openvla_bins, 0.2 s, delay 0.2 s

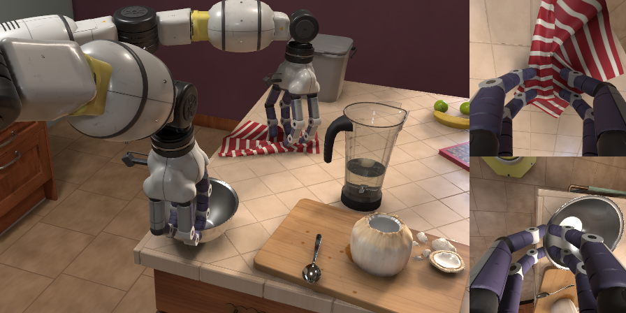R -111 159 1244, 3 76 65, 25 -63 73, 0, tips 30 -10 231, 29 14 232, -29 15 233, -29 -8 231. L 169 -69 1767, -8 91 42, -48 -40 78, 54, tips 29 40 235, 29 -40 235, -29 -40 234, -29 43 235. Camera 816, 2 -88 -48

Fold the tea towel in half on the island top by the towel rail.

128 128 128 128 128 128 0 128 128 128 128 128 127 128 128 128 128 128 128 128 124 126 128 129 126 70 128 128 128 128 128 128 128 128 128 128 127 127
